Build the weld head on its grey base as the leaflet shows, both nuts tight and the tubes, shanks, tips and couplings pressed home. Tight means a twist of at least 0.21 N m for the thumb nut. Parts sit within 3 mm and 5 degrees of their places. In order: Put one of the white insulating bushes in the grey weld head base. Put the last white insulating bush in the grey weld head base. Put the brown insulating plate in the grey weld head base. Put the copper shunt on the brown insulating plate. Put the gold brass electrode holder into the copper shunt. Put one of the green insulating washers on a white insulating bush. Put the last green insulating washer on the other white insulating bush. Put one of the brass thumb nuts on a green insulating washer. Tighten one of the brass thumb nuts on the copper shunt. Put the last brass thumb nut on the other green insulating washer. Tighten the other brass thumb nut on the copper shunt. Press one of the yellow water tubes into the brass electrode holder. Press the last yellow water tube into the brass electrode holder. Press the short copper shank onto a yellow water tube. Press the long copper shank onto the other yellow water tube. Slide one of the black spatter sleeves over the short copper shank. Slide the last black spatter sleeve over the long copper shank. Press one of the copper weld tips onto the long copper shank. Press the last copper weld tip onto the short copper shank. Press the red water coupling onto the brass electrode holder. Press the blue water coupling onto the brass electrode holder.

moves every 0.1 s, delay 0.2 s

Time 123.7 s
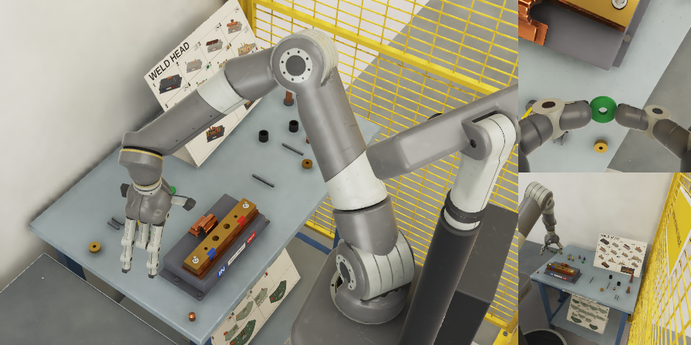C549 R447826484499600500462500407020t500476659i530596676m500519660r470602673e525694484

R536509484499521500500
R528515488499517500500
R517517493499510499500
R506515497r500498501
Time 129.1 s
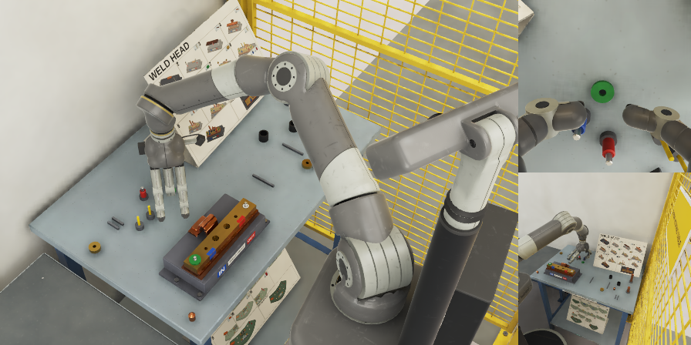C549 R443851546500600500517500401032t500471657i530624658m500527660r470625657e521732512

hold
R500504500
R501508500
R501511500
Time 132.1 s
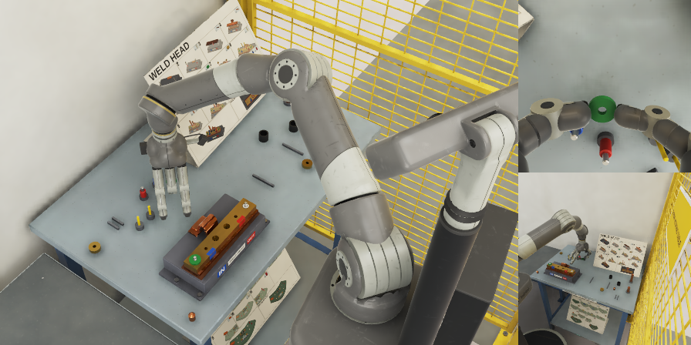C549 R446844544500600501517501401020t500476658i530609670m500519660r470606670e525725511

R535467480
R539474478
R542480476
R544487475
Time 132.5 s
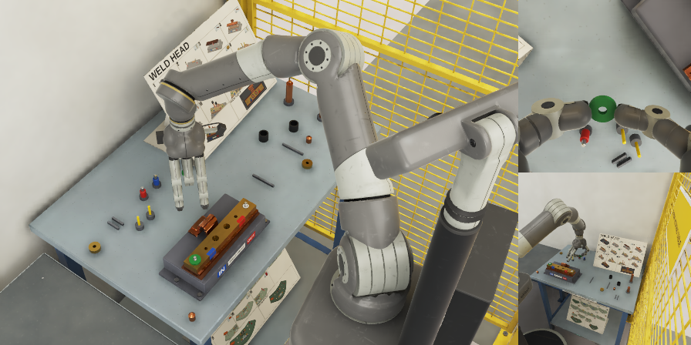C549 R461829536499600501517501401020t500476658i530608670m500519660r470599675e539708504

R545493475
R546499475e531481482
R544504475e528485484
R537511479e519490488
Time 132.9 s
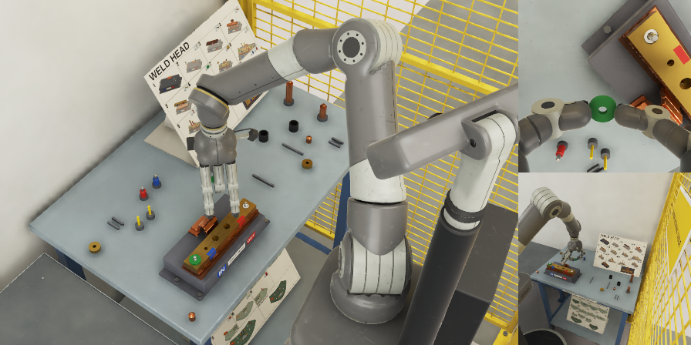C549 R481826524499600501517501401020t500476658i530608670m500519660r470598675e554696494

R528516484498500499500e511496495
R516517491
R506515498
R501509500
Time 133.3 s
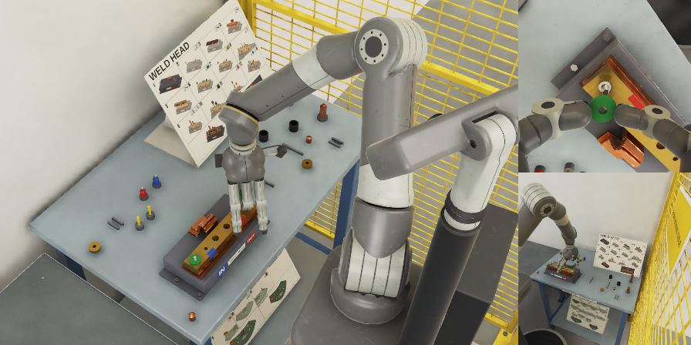C549 R494832517500600499517499402020t500476658i530608670m500519660r470598675e559693491

hold
hold
hold
R500500500
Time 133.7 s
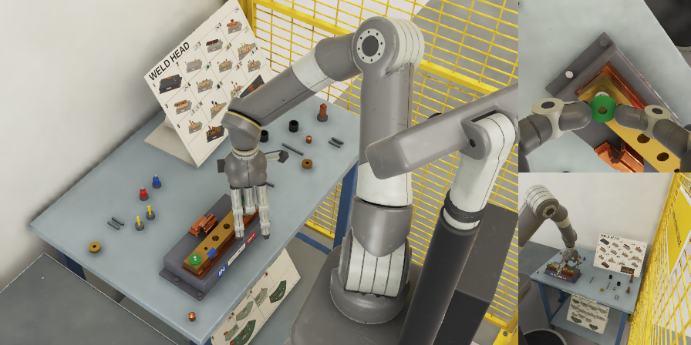C549 R494834517500600499517499401020t500476658i530608670m500519660r470598675e558695492

R500500500501500500500
R500501500502500500500
R500503500
R500505500
R500505500
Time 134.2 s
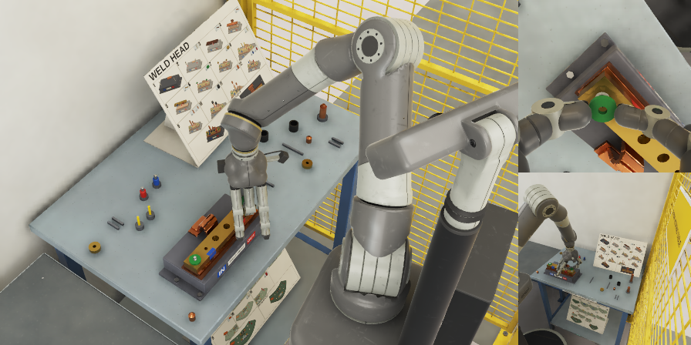C549 R494834517500600500517500401020t500476658i530608670m500519660r470598675e558694492

R500505500
R500505500
R500505500
R500505500
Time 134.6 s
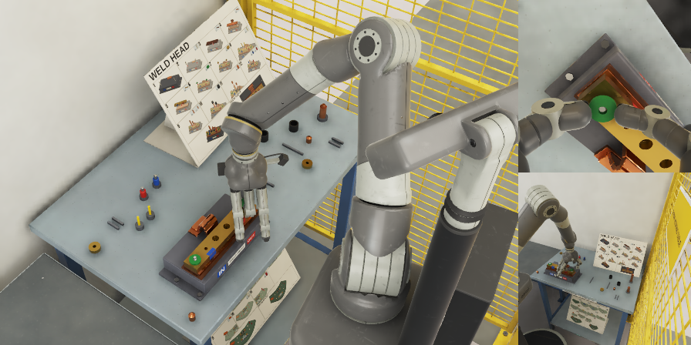C549 R494837517500600500517500401020t500476658i530608670m500519660r470598675e557696493

R500504500
hold
hold
hold
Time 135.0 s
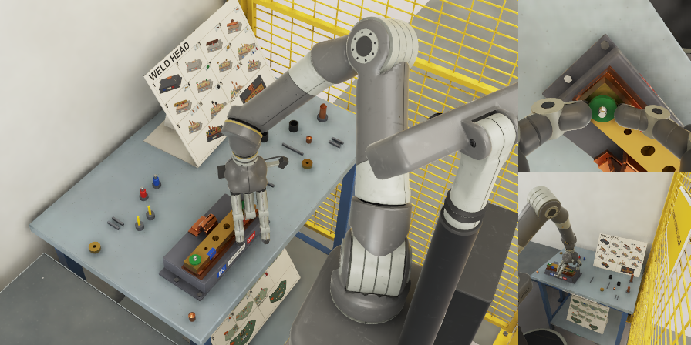C549 R494839517500600500517500401020t500476658i530608670m500519660r470598675e556696494

R500500500t500503499m500496499
R500501500t500501500m500499500
Rt500498500m500502500
R500500499t500497500m500503500
